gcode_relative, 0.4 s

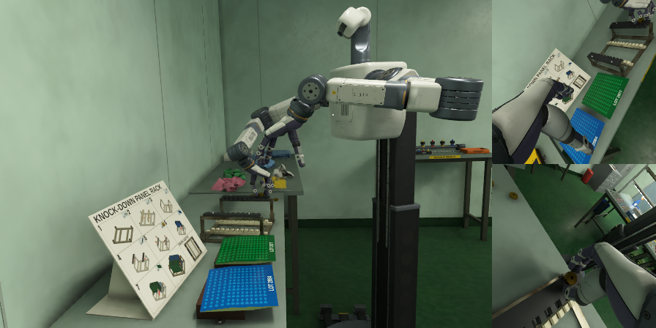R 388 -244 952, 0 0 -100, -99 -14 0, 33, tips 15 23 125, 24 70 125, 6 71 125, -10 40 66, -22 39 59. L 476 294 1174, 0 0 -100, -64 77 0, 96, tips 15 12 123, 21 -106 124, 4 -106 125, -13 -107 122, -28 -104 102. Base. Camera 816 1234 1336, -24 -96 -16, -97 25 -5

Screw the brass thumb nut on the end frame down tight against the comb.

T1 G91 G1 X0.5 Y-0.4 Z0.3 A0.1 B0.1 C0.6 S21.1
T1 M100 (thumb) 0.1 5.9 0.0
T1 M100 (index) 0.1 -6.2 -0.1
T1 M100 (middle) 0.6 -6.2 0.0
